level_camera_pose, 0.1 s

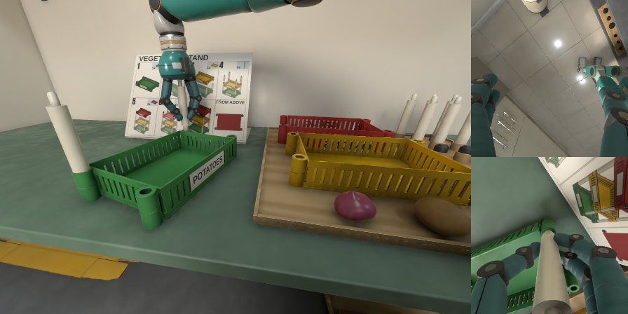R -138 91 491, 4 100 1, 70 -4 72, 10, tips 0 -17 145, 12 13 146, -12 7 146. L -472 -66 -347, 0 100 0, 74 0 67, 126, tips 0 75 145, 12 -74 147, -12 -74 147. Base. Head -42 24. Camera 1051, 0 41 91, 100 0 0
R466523373504600501570496572010t500500500i500500500m500500500 L382484163500600500574500567126t500500500i500500500m500500500 B500500500 E500500

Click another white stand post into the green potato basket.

R466526373504600502570496572000t500523489i500481491m500485493
